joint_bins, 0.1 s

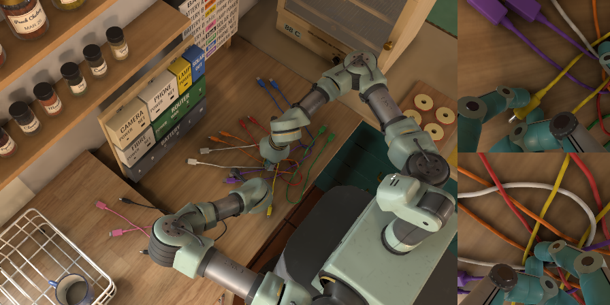R joints 82 40 -99 122 -139 95 46, 432 -152 19, 14 3 -99, -97 -18 -14, 15, tips 0 28 100, 9 5 147, -7 5 146. L joints 92 16 -118 123 -142 58 39, 387 -46 17, 17 -39 -91, 36 -83 42, 21, tips 0 -28 101, 12 -6 145, -12 -5 146. Torso joints 386. Base. Camera 148 435 1333, 27 -36 -89, -77 -64 2

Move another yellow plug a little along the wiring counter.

128 128 128 128 128 128 128 28 128 128 129 128 128 128 128 128 128 132 129 130 130 132 129 127 10 128 128 128 128 128 128 128 128 128 128 128 128 128
